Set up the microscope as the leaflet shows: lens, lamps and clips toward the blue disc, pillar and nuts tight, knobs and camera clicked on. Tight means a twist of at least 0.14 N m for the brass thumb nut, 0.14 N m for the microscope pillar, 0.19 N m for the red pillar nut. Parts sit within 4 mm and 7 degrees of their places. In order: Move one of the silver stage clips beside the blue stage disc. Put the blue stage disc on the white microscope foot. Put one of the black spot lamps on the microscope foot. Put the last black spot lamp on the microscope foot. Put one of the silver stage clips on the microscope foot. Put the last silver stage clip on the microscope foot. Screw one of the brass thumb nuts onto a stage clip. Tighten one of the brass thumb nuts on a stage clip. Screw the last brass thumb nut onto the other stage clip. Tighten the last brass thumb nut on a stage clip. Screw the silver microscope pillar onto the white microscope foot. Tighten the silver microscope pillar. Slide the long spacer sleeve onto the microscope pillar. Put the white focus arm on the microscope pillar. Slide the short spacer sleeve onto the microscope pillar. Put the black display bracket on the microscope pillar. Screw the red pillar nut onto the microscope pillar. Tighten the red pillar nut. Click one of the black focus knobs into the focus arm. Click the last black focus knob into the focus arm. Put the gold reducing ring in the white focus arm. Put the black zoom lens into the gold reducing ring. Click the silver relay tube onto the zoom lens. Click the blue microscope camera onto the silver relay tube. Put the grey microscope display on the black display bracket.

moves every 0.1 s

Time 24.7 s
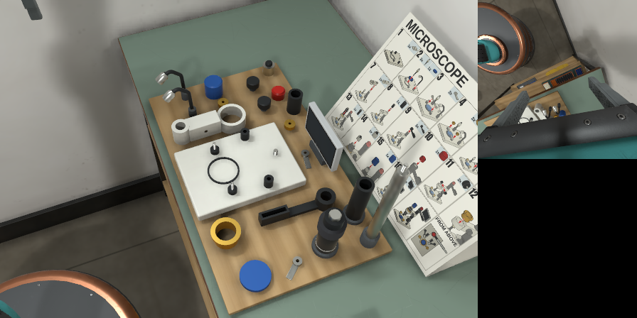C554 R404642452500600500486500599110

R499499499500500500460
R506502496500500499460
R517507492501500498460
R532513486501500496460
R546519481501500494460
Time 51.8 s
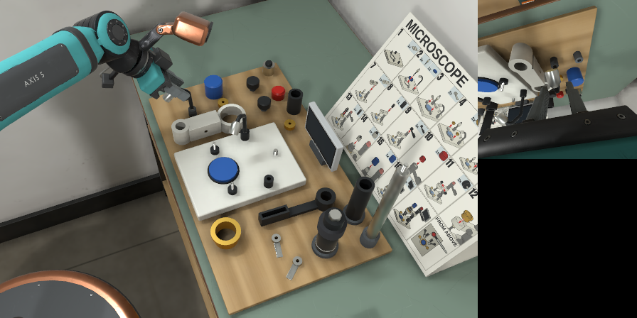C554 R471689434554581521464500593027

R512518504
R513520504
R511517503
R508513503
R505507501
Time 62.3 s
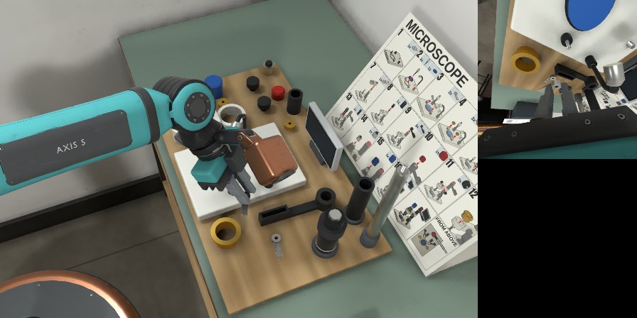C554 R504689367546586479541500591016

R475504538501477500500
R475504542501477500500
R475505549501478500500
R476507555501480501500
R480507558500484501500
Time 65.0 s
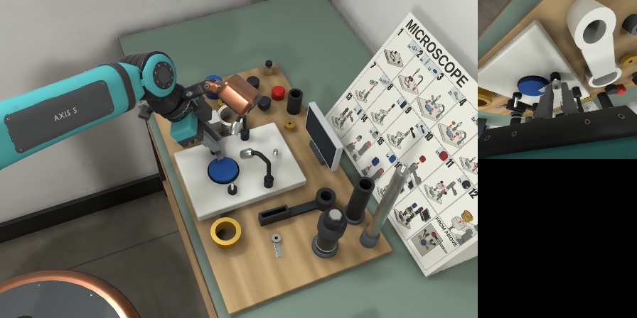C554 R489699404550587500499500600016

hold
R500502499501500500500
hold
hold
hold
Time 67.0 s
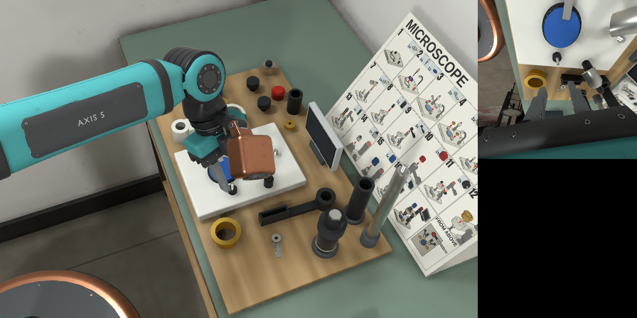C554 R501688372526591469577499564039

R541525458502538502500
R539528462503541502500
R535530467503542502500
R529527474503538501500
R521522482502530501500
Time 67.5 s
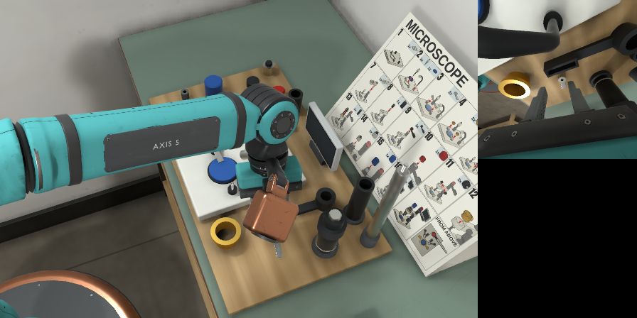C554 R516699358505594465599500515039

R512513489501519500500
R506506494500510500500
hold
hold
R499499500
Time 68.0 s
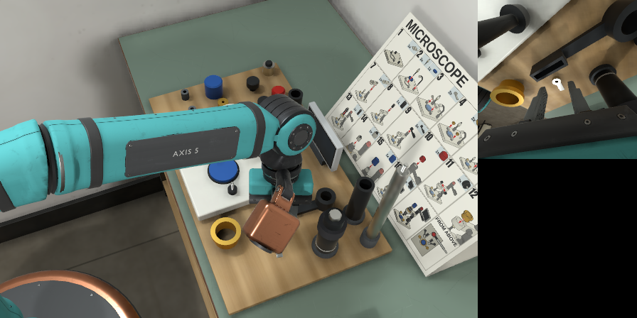C554 R519703356499594466600500498039

hold
hold
R499506496501501500488
R499514493
R499518492
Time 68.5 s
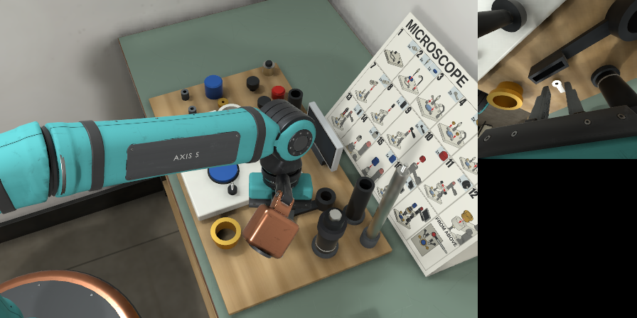C554 R519706354499594466600500497027

R499515493
R499509496
R499503498500500500473
R499500499
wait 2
R499497500500499500500
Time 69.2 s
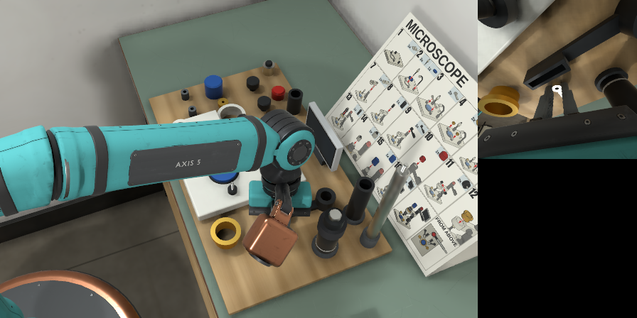C554 R519709353498594466600501497017

R498487500501494502500
R497475502503486505500
R493465507507473509500
R489461513509461512500
R485460517511453513500
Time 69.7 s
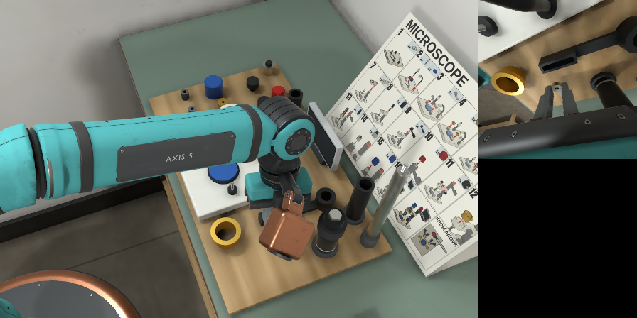C554 R517699356498596472596509525017

R483461519512449513500
R482462520513448512500
R482463520513448510500
R482462520513448508500
R482462520513448506500
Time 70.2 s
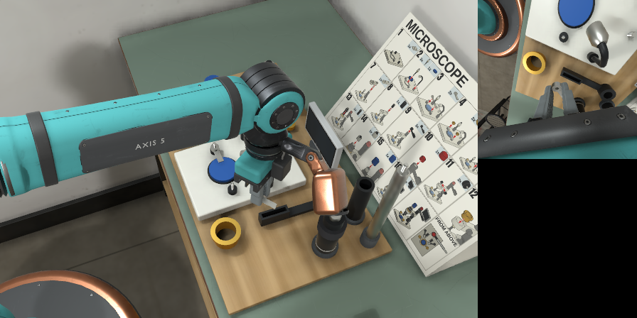C554 R510683364497599488548512587017

R482463520513447504500
R482465520513447503500
R483470519513447501500
R485476518514447500500
R485483516514448498500
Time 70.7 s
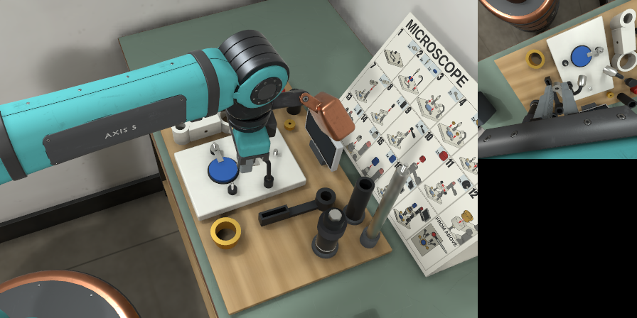C554 R503669373496600504470495595017

R486492515514448496500
R488503513514448494500
R490514512514448493500
R493529509514448491500
R495542507514450490500
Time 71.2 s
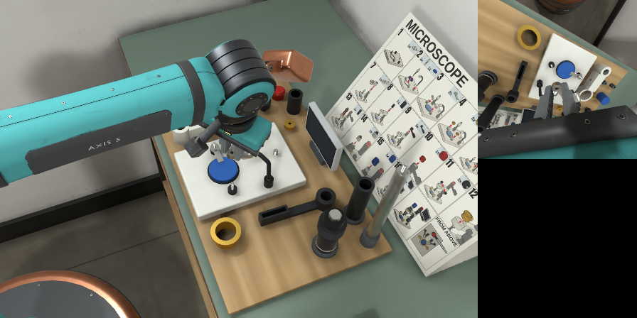C554 R498672379495598520411486543017

R497551504513453489500
R498553502512458489500
R499544501509468490500
R499532500506478493500
R499517499503488496500
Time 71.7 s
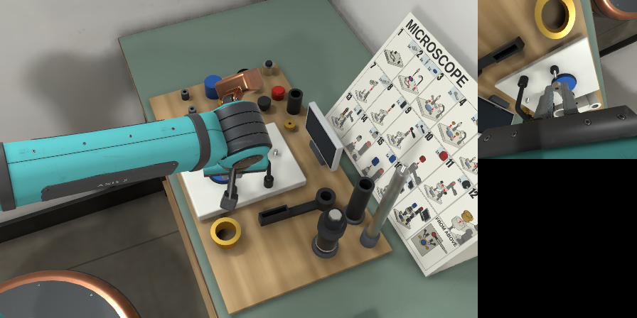C554 R497691381494594532401497488017

hold
hold
hold
hold
R499500500500502500500
R500502499500504500500
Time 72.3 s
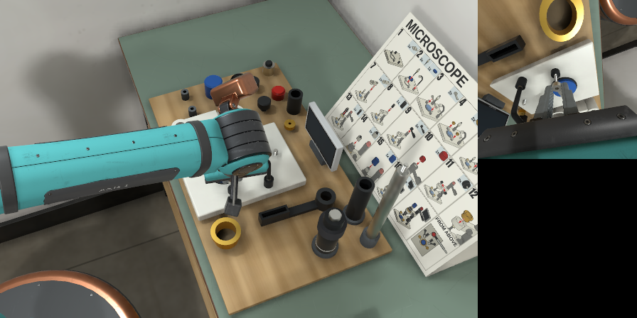C554 R497694380494594533402500482017

R500503499
R500504499
R499504499
R499505499
hold
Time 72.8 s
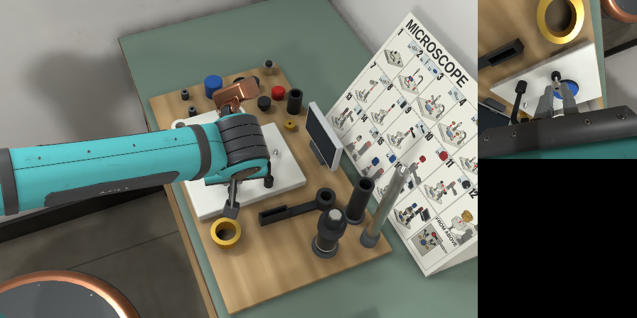C554 R497696380495594534401500485017

hold
hold
hold
R499505500
R499511500
R499513500
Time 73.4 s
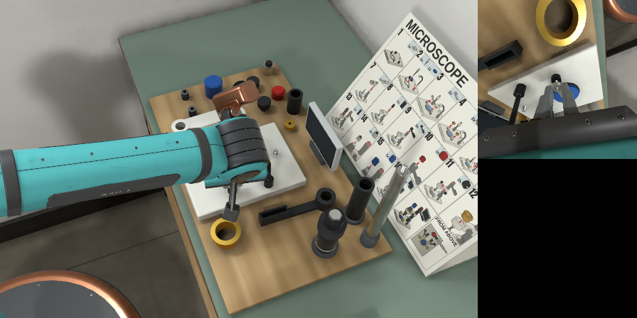C554 R497699380494594534401500485017

R499511500
hold
R499502499
hold
hold
R499500499500500500510
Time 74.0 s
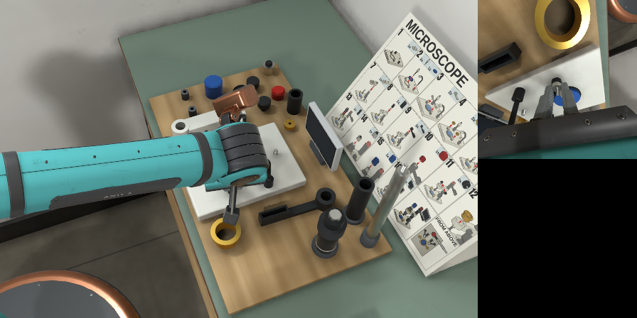C554 R497701380495594534401500485017

hold
hold
R499499500
R500493497500500499519
R502482492499498499500
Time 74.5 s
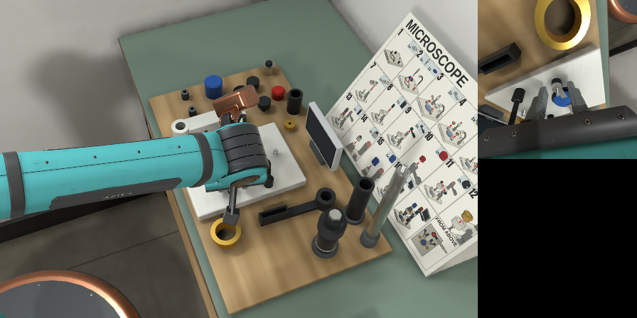C554 R497701380495594534401500485046

R506466486498494497500
R512451481496488495500
R518444489493481493500
R524445505490473491500
R526457527488468491500
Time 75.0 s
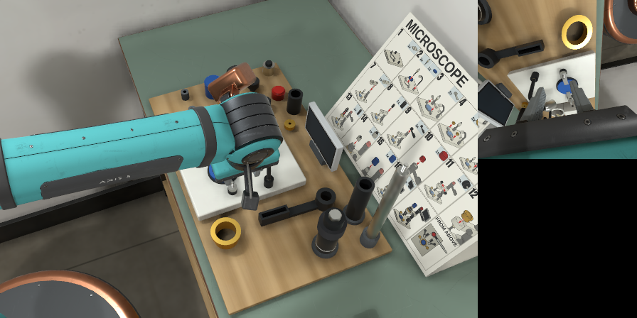C554 R503682376496596526407506464046

R526472545487467492500
R524488557488469493500
R523499562489471495500
R524510562490475496500
R525519559492478497500
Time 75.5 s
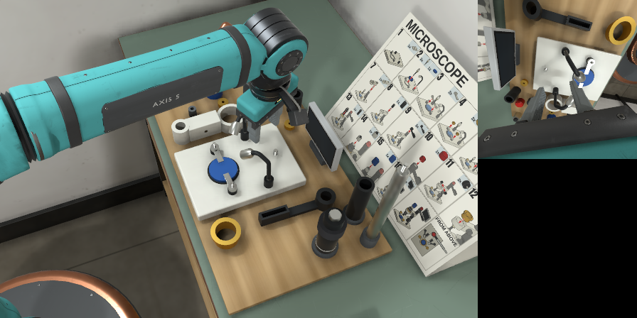C554 R514677398499600507433504426046

R526529555494483498500
R526536549496488499500
R526542542498493499500
R525545535
R521540527
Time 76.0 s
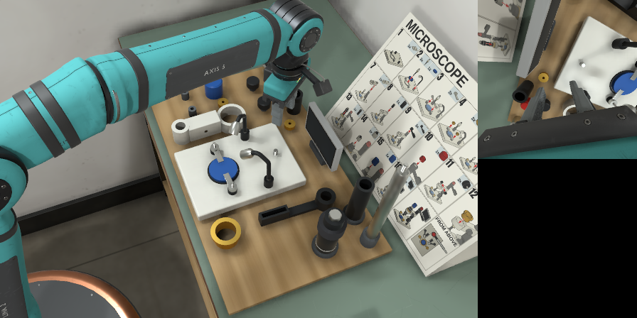C554 R525691418500600500447500415046

R515531520
R509519512
hold
hold
hold
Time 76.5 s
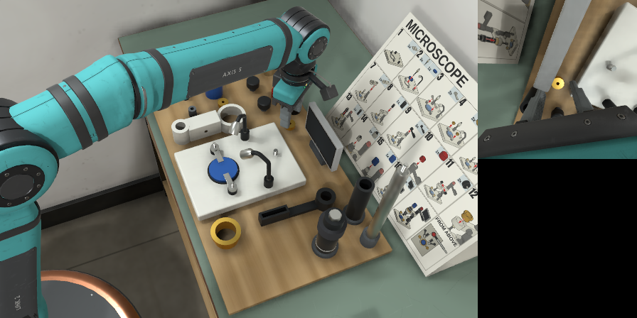C554 R530702425500600500447500415046

R499507498500499500488
R499515498
R499519498
R499516499
R499509499
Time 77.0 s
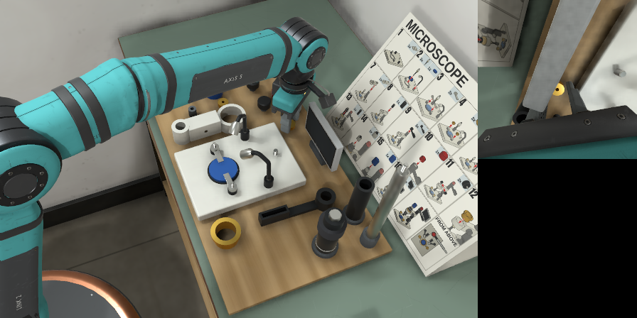C554 R530708425500600500448500415034

R499504499500500500467
hold
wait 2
R499497499
R499487499
R497473500
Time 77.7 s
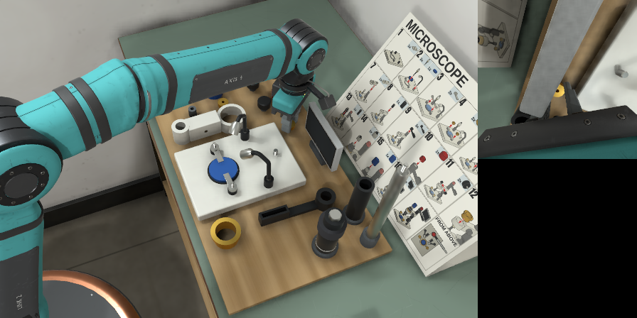C554 R530708425500600500448500415025

R491456499500497500500
R483445497500494500500
R472441494500487500500
R463445490500481500500
R453454486500474500500
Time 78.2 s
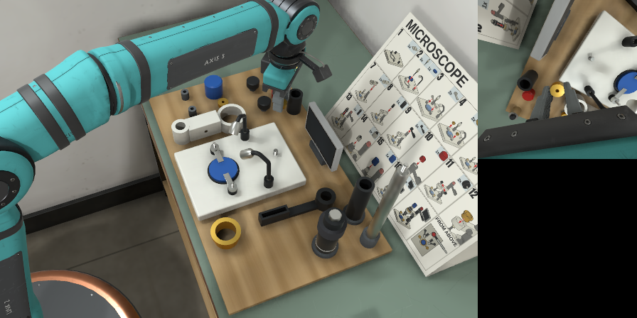C554 R524689424500600500457500410025

R446464483500469500500
R440475480500465500500
R439486477500463500500
R441501473500463501500
R448516470500466501500
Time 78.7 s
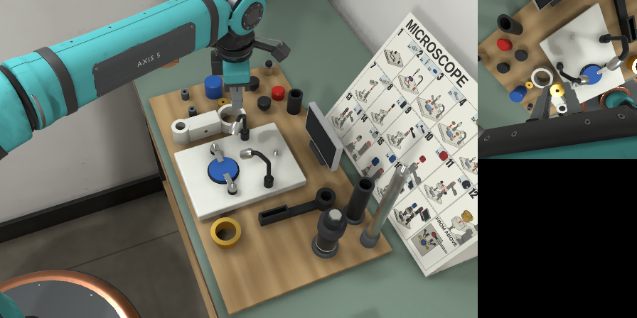C554 R498677415501600501510500401025

R462531470500474501500
R477539473499483500500
R490536480499491500500
R497527487
R499514493
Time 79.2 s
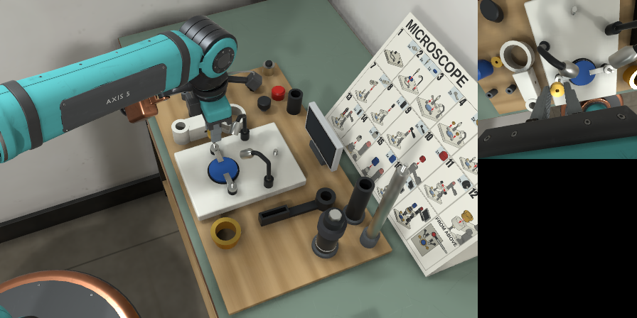C554 R488692405500600500536500407025

hold
R499500498
hold
hold
R499500499
R499502499
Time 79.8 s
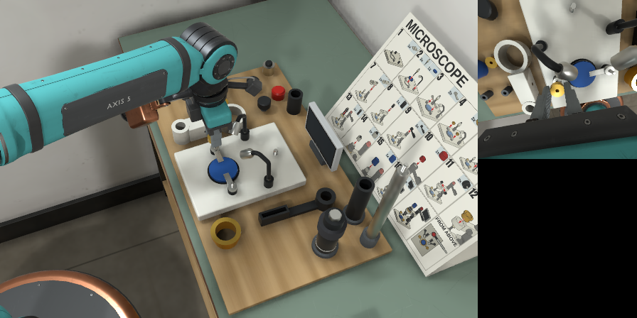C554 R488694404500600500536500407025

R499503499
R499503499
R500503499
R500504499
hold
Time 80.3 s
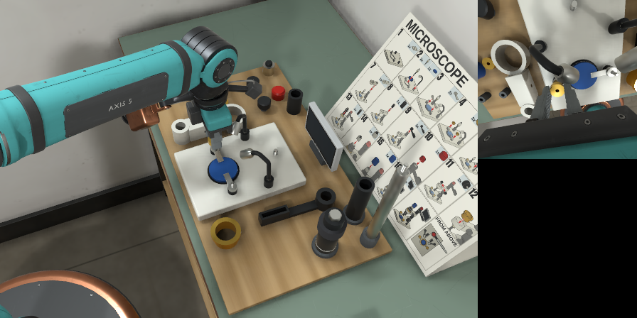C554 R488696404500600500536500407025

hold
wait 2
R499501499
R499503499
R499504499
R499504499500504500500
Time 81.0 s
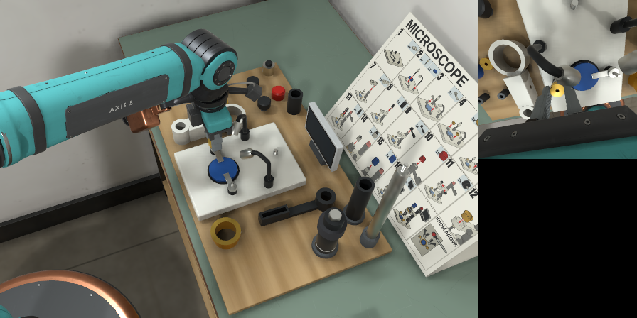C554 R488697404500600500536500407025

R499502499501522500500
R499501499501544500500
R499500499501559500500
R499500499500565500500
R499500499500567500500
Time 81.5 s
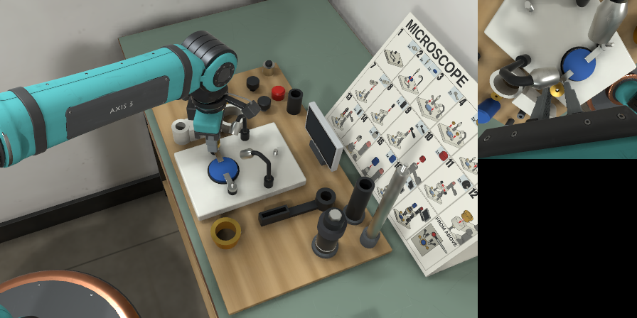C554 R488698404500600500475500403024

R499500499501567500500
R499500499501567500500
R499500499501567500500
R499500499500567500500
R499500499500567500500
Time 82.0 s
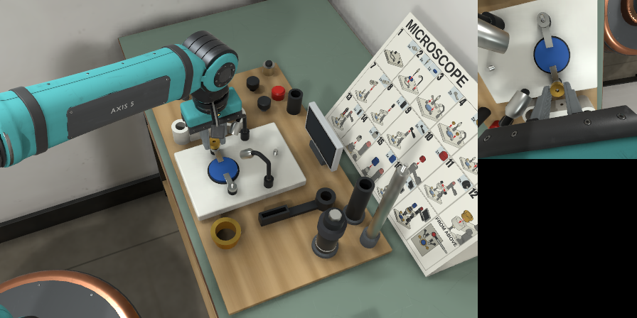C554 R488698405500600500405500470024

R499500499500567500500
R499500499500567499500
R499500499500567499500
R499500499500567500500
R499500498500567500500
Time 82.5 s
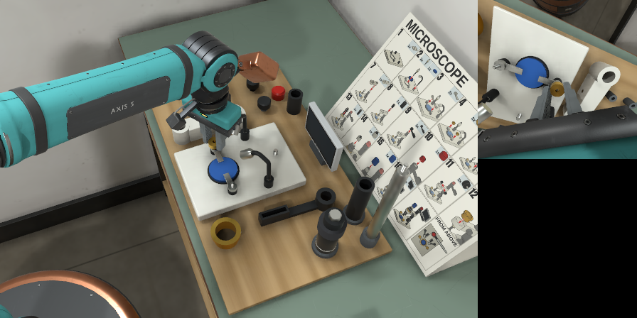C554 R488698405500600500424500565024

R499500499500567500500
R499500499500567500500
R499500499500563500500
R499500499499545500500
hold
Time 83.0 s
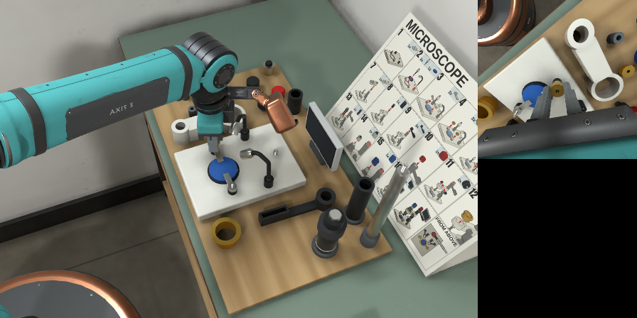C554 R488698404500600501507499600024

hold
R499500499500501500500
hold
hold
R499499499500497500510
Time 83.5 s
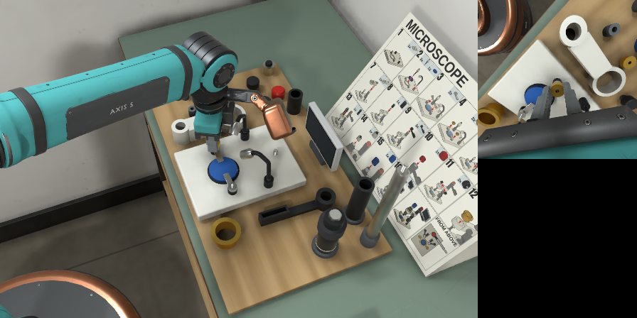C554 R488698404500600500514500599027

R500499499500490500508
R500498499500472500500
R500498499500452500500
R499499499500439500500
R499499499500433500500
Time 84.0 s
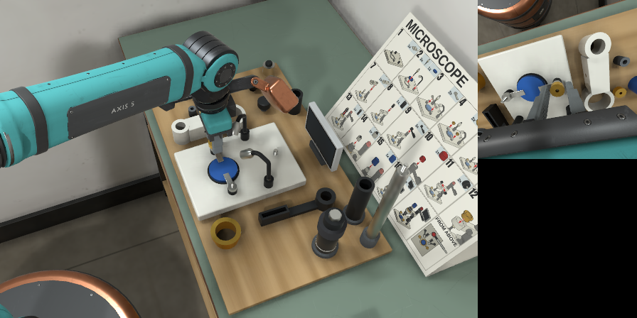C554 R488698404500600500458500591031

R499499499500432500500
R499498499501432500500
R499498499501433500500
R499498498501433500500
R500499499500432500500
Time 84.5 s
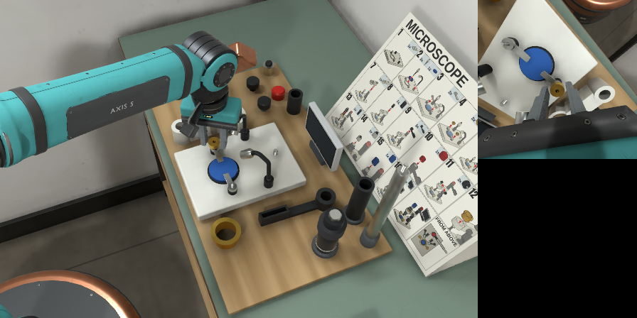C554 R488698404500600500402500521031

R500499499500432500500
R500499499500432500500
R499499499500433500500
R499499499500433500500
R499499499500433501500
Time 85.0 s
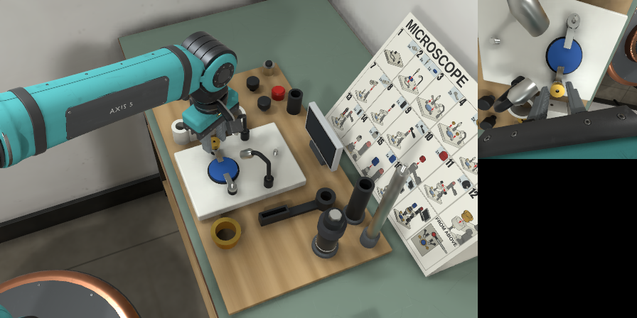C554 R488698404501600500439501421031

R499498499500432501500
R499498499500432501500
R499499499500439500500
R500499499500460500500
R500499499500482500485
